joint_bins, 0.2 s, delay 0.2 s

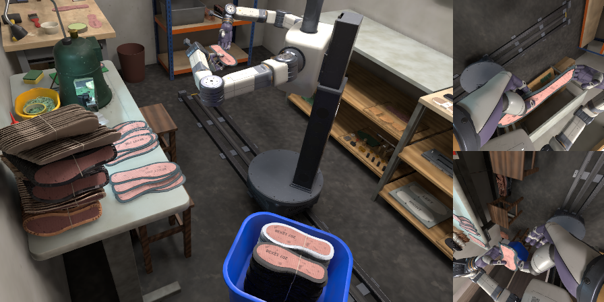R joints 75 49 -72 86 -48 80 -84, 524 -111 918, -39 92 2, 12 7 -99, 47, tips 15 15 125, 21 78 125, 4 78 125, -13 78 122, -27 80 109. L joints 79 55 -80 109 -49 60 -78, 444 55 919, -39 -92 2, -20 10 97, 0, tips 16 -39 124, 21 -55 125, 4 -52 125, -13 -48 121, -27 -50 109. Torso joints 539. Base. Camera -236 1547 1706, 29 -70 -65, -90 -43 6

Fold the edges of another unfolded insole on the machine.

129 118 127 128 127 130 133 91 128 129 128 128 126 128 128 126 128 128 126 128 128 126 128 129 128 128 129 127 127 129 0 128 128 128 128 128 128 128 128 128 128 128 128 128 128 128 128 128 128 128
